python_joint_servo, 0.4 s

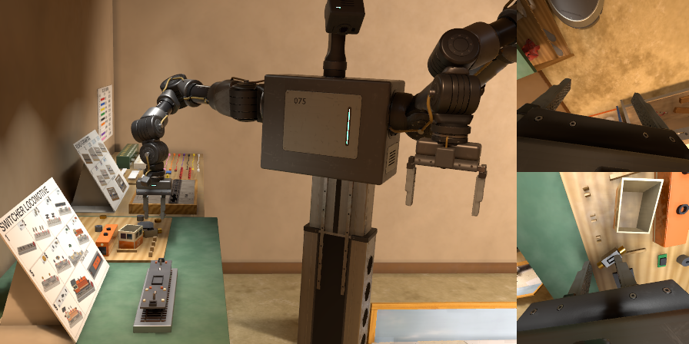R joints 84 116 -116 129 -63 -17 -115, 127 -557 90, 0 0 -100, 54 -84 0, 41. L joints -31 139 31 121 -58 28 156, 439 366 349, 0 0 -100, 0 100 0, 110. Torso joints 814. Base. Camera 1477 489 605, -88 -44 -21, -45 89 4
right.servo_j([1.459, 2.032, -2.018, 2.260, -1.103, -0.291, -1.999])
right.gripper.move(0.041)
left.servo_j([-0.545, 2.430, 0.538, 2.108, -1.010, 0.496, 2.718])
left.gripper.move(0.110)
torso.move(0.814)
base.move(0.000, 0.000, 0.000)

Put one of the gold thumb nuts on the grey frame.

right.servo_j([1.426, 2.273, -2.018, 2.068, -1.032, -0.169, -2.417])
left.servo_j([-0.540, 2.432, 0.539, 2.106, -1.012, 0.502, 2.717])
torso.move(0.812)
